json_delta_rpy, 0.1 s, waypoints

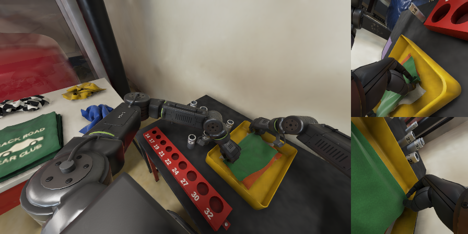R 664 -53 47, 33 -8 -94, 26 96 1, 0, tips 13 30 104, 13 49 105, 5 36 59, -8 34 52, -18 33 48. L 450 11 32, 24 -7 -97, 26 97 -1, 0, tips 12 -30 104, 14 -47 104, 6 -36 58, -9 -34 52, -18 -34 46. Base. Head 36 44. Camera 121 49 518, 58 43 -69, 59 -81 0

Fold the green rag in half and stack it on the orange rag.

{"right": {"position": {"x": -0.3, "y": -0.3, "z": 0.7}, "rotation": {"roll": -0.6, "pitch": 0.1, "yaw": 0.0}, "grip": 0.04, "thumb": {"thumb_x": 0.0, "thumb_y": -3.3, "thumb_z": 0.9}, "index": {"index_x": -1.0, "index_y": 1.7, "index_z": 0.9}, "middle": {"middle_x": 0.0, "middle_y": 0.0, "middle_z": 2.0}, "ring": {"ring_x": 0.0, "ring_y": -0.3, "ring_z": 3.1}, "little": {"little_x": 0.0, "little_y": 0.0, "little_z": 1.0}}, "left": {"rotation": {"roll": 0.6, "pitch": -0.3, "yaw": -0.1}, "grip": 0.06, "thumb": {"thumb_x": 1.4, "thumb_y": 3.9, "thumb_z": 0.8}, "index": {"index_x": -0.7, "index_y": -5.0, "index_z": 0.7}, "middle": {"middle_x": -0.3, "middle_y": -0.2, "middle_z": 3.8}, "ring": {"ring_x": -0.1, "ring_y": 0.3, "ring_z": 2.6}, "little": {"little_x": 0.3, "little_y": 0.7, "little_z": 2.9}}, "base": {"forward": 0.0, "left": 0.1, "turn_left": 0.0}}
